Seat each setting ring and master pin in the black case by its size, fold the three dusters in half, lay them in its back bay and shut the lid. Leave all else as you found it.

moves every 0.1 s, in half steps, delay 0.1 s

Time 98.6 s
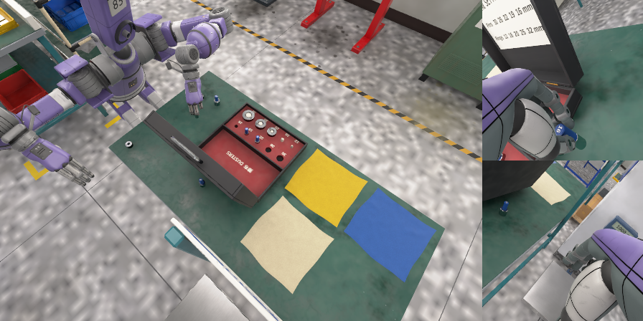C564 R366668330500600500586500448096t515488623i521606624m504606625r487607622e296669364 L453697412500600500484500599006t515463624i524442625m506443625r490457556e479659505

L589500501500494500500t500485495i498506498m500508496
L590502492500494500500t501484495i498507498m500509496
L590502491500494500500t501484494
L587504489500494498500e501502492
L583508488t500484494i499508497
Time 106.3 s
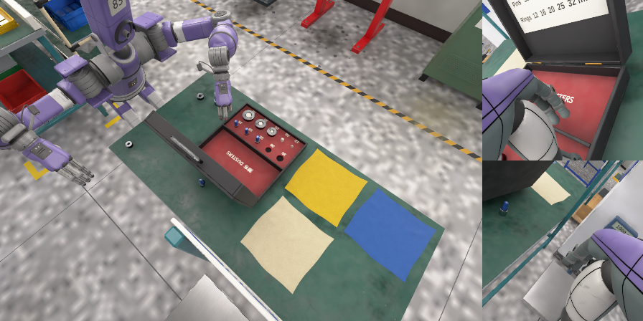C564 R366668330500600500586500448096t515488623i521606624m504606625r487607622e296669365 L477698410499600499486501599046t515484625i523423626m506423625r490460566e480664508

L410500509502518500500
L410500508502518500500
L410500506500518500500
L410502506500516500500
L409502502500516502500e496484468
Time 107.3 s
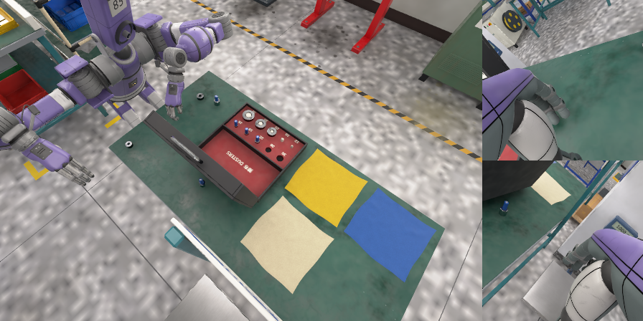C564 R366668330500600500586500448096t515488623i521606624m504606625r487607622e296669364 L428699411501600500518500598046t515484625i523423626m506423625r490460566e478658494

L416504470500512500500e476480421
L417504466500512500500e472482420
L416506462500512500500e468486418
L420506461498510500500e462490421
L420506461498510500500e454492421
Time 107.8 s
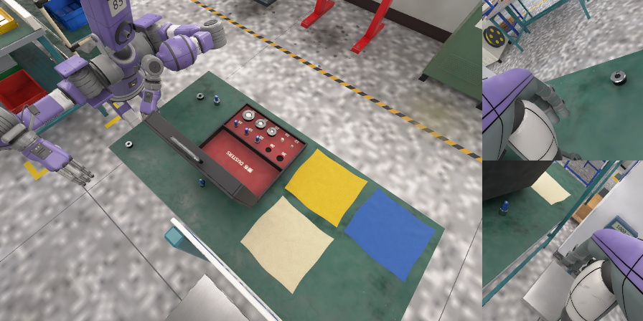C564 R366668330500600500586500448096t515488623i521606624m504606625r487607622e296669364 L405700402501600500530499595046t515484625i523423626m506423625r490460566e471653472

L420504459500510500500e452494425
L420504459500510502500e447496428
L420506461498510502500e446500434
L431506465498510500500e450500446
L440504472500508500500e454498455
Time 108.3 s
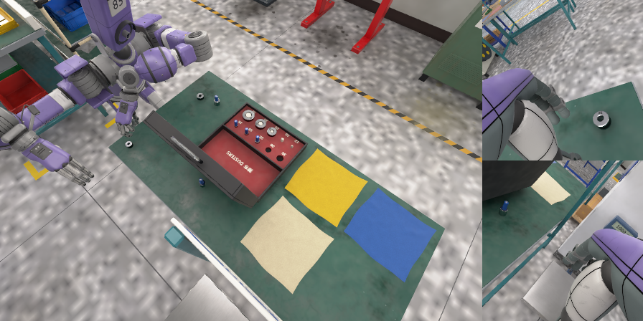C564 R366668330500600500586500448096t515488623i521606624m504606625r487607622e296669364 L383701391500600500539500592046t515484625i523423626m506423625r490460566e458651452

L456502479500504500500e465486474
L469502485498504500500e471476487
L484500491e487484496
Le496492501
hold
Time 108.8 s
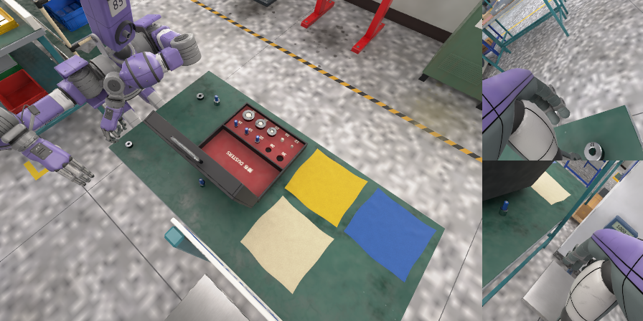C564 R366668330500600500586500448096t515488623i521606624m504606625r487607622e296669364 L371702386501600500543500590046t515484625i523423626m506423625r490460566e448648445

hold
L500512502
L500526502500500502500
L502538502
L502546502
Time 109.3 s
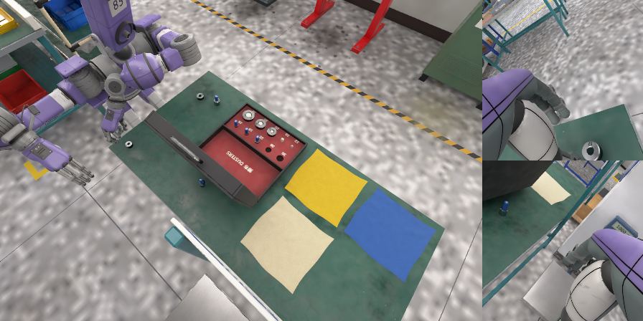C564 R366668330500600500586500448096t515488623i521606624m504606625r487607622e296670364 L372706386500600500543500590046t515484625i523423626m506423625r490460566e449650444

L502554502
L500558500e507560484
L500556500e510574486
L500546500e511568492
L500534500e503554493
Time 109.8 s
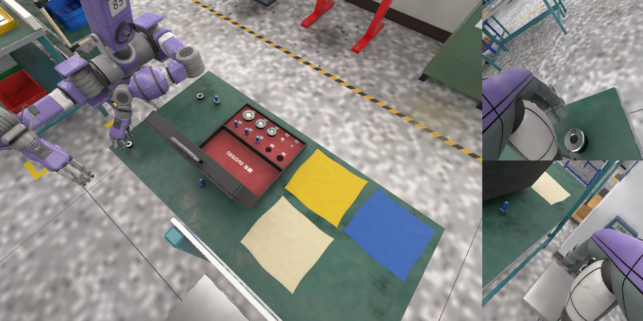C564 R366668330500600500586500448096t515488623i521606624m504606625r487607622e296669364 L372719386500600500543500590046t515484625i523423626m506423625r490460566e450662442

L500524500e504538497
L500512500
hold
hold
hold
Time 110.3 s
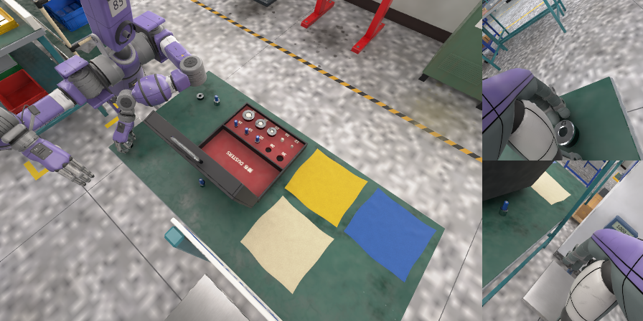C564 R366668330500600500586500448096t515488623i521606624m504606625r487607622e296670364 L372725386500600500543500590046t515484625i523423626m506423625r490460566e451670441

Lt500497500i500504500m500503500
Lt500491500i500510500m500508500
Lt500488500i500513500m500512500
Lt499488500i500507500m500512500
Lt500496500i500504500m500505500
Lt500500499i500504499
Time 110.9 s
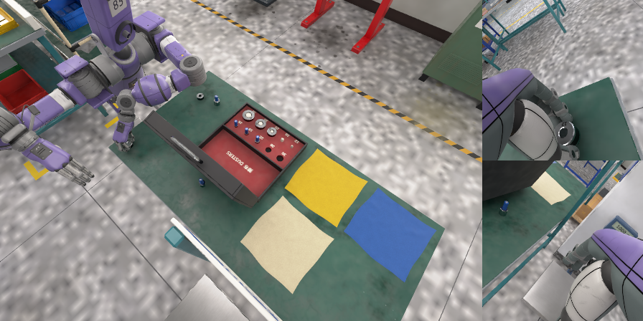C564 R366668330500600500586500448096t515488623i521606624m504606625r487607622e296669364 L372725386500600500543500590025t515474625i524433626m506434626r490460566e451670441

Lt501493498i499507498m500503498r500500499
Lt501486496i499509497m500506497r500500497
Lt502481495i499509497m500507497
Lr500500497
L500500500i499509498r500500497
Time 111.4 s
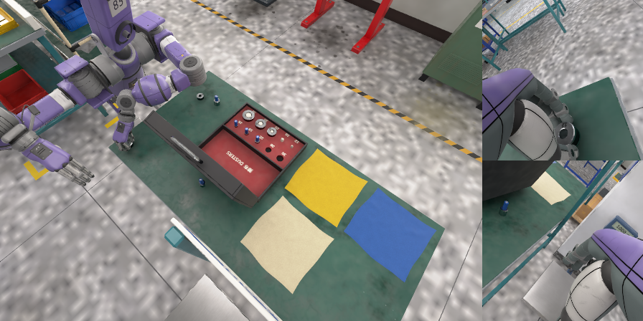C564 R366668330500600500586500448096t515488623i521606624m504606625r487607622e296669364 L372725386500600500543500590023t515474624i524435625m506435625r490460564e451670441

hold
Li498510497r500500497
hold
Lr500499497
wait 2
L500482500r500499498
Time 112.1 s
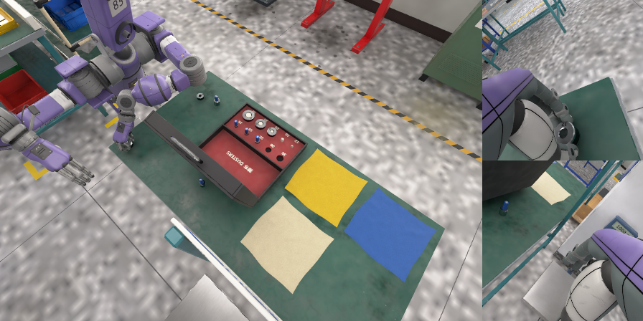C564 R366668330500600500586500448096t515488623i521606624m504606625r487607622e296669364 L372725386500600500543500590023t515473624i524435626m506435625r490459558e451670441

L500464500
L500446500
L500432500e501456508
Re500498500 L507420503e500438514
L516416509e508440523
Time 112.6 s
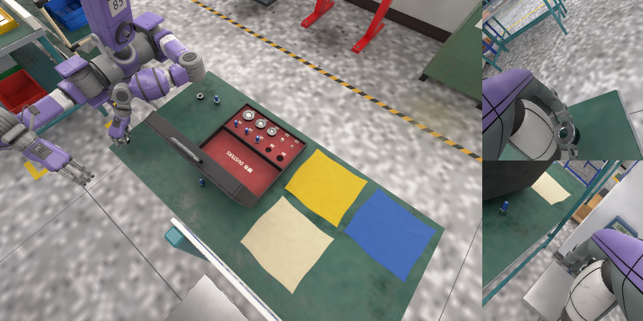C564 R366668330500600500586500448096t515488623i521606624m504606625r487607622e296669364 L372711386500600500543500590023t515473624i524435626m506435625r490458556e451660443

L536430522500498500500
L555448535500496500500
L568470543502496500500
L575486546502494500500
L577496546500494500500e555506572
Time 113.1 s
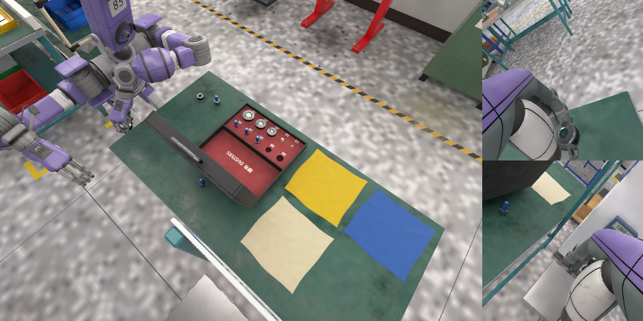C564 R366668330500600500586500448096t515488623i521606624m504606625r487607622e296670364 L383697393500600500541500591023t515473624i524435626m506435625r490458556e460655453

L577500547500494500500e552506578
L575500548502496500500
L577500546502496500500
L579498547502494500500
L575498548502494500500
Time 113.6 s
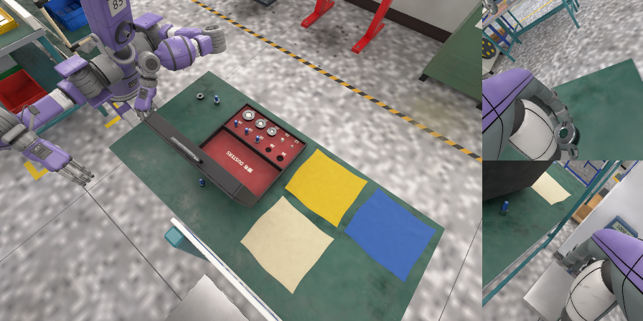C564 R366668330500600500586500448096t515488623i521606624m504606625r487607622e296669364 L407697407499600500536500593023t515473624i524435626m506435625r490458556e476659479

L575498548500494500500e524518591
L579498547500494500500e519518596
L577498546502496500500e514518591
L577500547502496500500e506516590
L575498546500494498500
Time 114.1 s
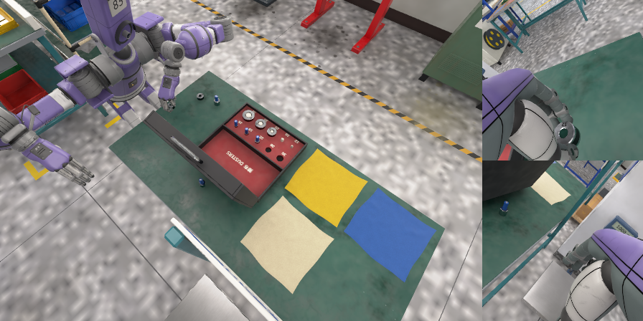C564 R366668330500600500586500448096t515488623i521606624m504606625r487607622e296669364 L426696419499600500532500595023t515473624i524435626m506435625r490458556e480664500

L577498547500494498500
L577498546502494500500
L577498546502494500500
L575498546
L575498548500496500500
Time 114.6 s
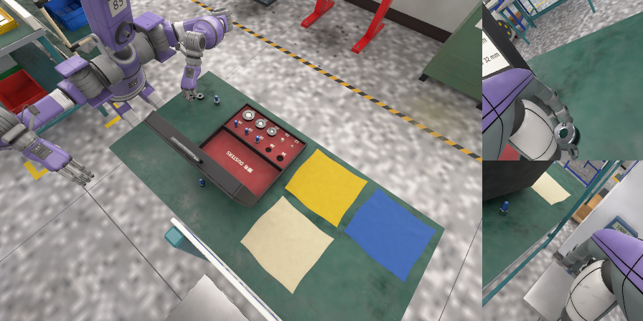C564 R366668330500600500586500448096t515488623i521606624m504606625r487607622e296670364 L447696432500600500526500596023t515473624i524435626m506435625r490458556e478669523

L577498547502494500500e479506556
L575498546502494500500e479502552
L568498541500494500500
L559500534
L543500525502498498500t503483495r500499499
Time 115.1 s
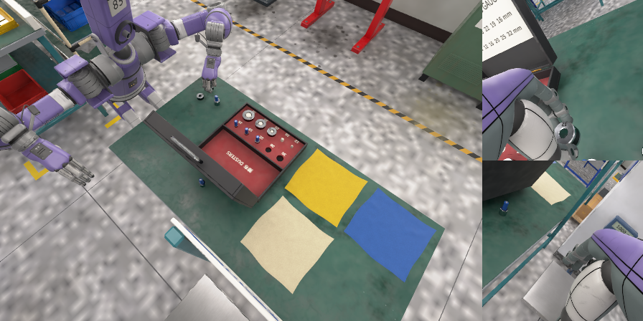C564 R366668330500600500586500448096t515488623i521606624m504606625r487607622e296669364 L467695445499600500522500598023t515473624i524435626m506435625r490458556e472671538

L529500517502498498500
L516498509
L505498503
hold
hold
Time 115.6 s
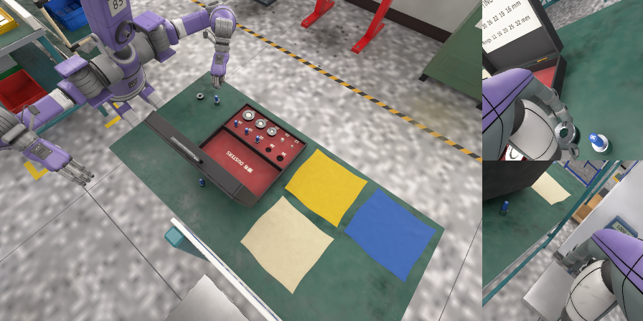C564 R366668330500600500586500448096t515488623i521606624m504606625r487607622e296669364 L474695449500600500521500598022t516473624i524435626m506436625r490457555e470672541

hold
Ri501500500r500492501
Ri502500500m501500500r500462496
Ri502500500m502500500r502437471
Rm502500500r502446450
Rr503472454
Rr501495472
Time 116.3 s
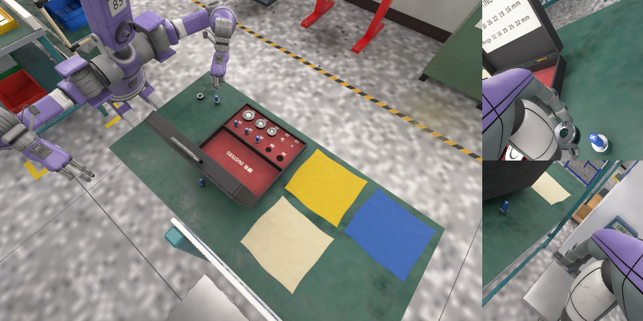C564 R366668330500600500586500448096t515488623i523606624m506606625r489545595e296669364 L474695449500600500521500598022t516473624i524435626m506436625r490457555e470672540

Rr500500490
Rr500501495
R504504499498500498500t500505501i501491501m500494500
R510510496495500493500t500511501i501486501m500489500
R515520495492502487500t500511501i500486500m500488500
